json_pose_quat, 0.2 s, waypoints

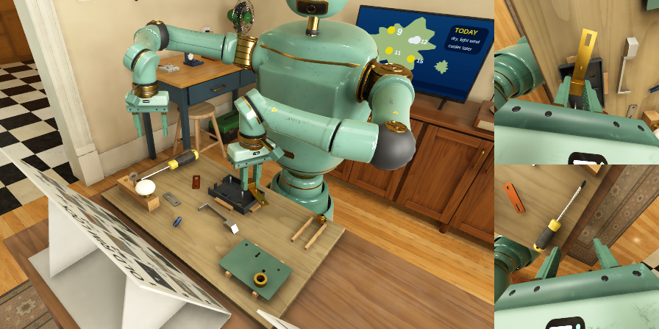R 485 -276 125, 0 0 -100, 70 -71 0, 62. L 434 58 74, 0 1 -100, 91 -42 -1, 23. Base. Camera 938 426 551, -66 -50 -56, -62 78 4
{"right": {"position": [0.485, -0.276, 0.125], "rotation": [0.000, -0.926, -0.378, 0.000], "gripper": 0.062}, "left": {"position": [0.434, 0.058, 0.074], "rotation": [0.005, -0.842, -0.540, -0.002], "gripper": 0.023}, "base": [0.000, 0.000, 0.000]}

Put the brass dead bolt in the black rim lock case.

{"right": {"position": [0.485, -0.275, 0.126]}, "left": {"position": [0.441, 0.010, 0.075], "rotation": [0.001, -0.771, -0.637, -0.002], "gripper": 0.000}}
